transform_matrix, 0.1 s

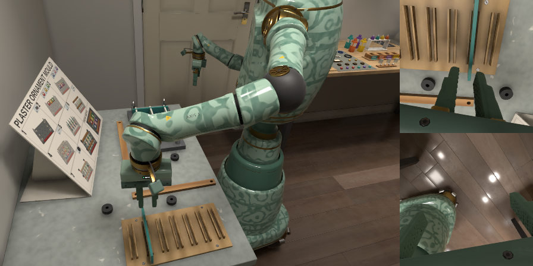R 355 -384 -9, 0 0 -100, 0 -100 0, 110. L 345 622 115, -1 0 -100, 96 28 -1, 21. Base. Camera 201 1098 679, 6 -82 -58, -99 -13 8
right matrix: 1.000 0.000 0.000 0.355 0.000 -1.000 0.001 -0.384 0.000 -0.001 -1.000 -0.009; gripper: 0.110
left matrix: -0.280 0.960 -0.007 0.345 0.960 0.280 -0.004 0.622 -0.002 -0.008 -1.000 0.115; gripper: 0.021
base: 0.000 0.000 0.000

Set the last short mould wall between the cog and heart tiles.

left matrix: -0.396 0.918 -0.009 0.333 0.918 0.396 -0.004 0.665 -0.001 -0.010 -1.000 0.096
